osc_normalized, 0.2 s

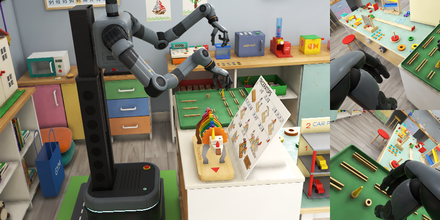R 615 -33 87, 5 -1 -100, 100 -2 5, 31, tips 16 23 123, 26 70 125, 6 70 125, -13 40 67. L 633 275 255, -21 -24 -95, -92 36 12, 42, tips 17 -17 124, 26 -76 125, 6 -76 124, -13 -40 66. Base. Camera 344 -1961 814, -2 92 -40, 100 0 -6

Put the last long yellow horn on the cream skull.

[0.031, 0.180, -0.052, 0.001, -0.003, 0.051, 0.37, 0.000, 0.000, 0.000, 0.000, 0.000, 0.000, 0.000, 0.000, 0.000, 0.000, 0.000, 0.000, 0.000, 0.000, 0.000, 0.000, 0.000, 0.000, 0.12, 0.000, 0.000, 0.000, 0.000, 0.000, 0.000, 0.000, 0.000, 0.000, 0.000, 0.000, 0.000, 0.000, 0.000, 0.000]
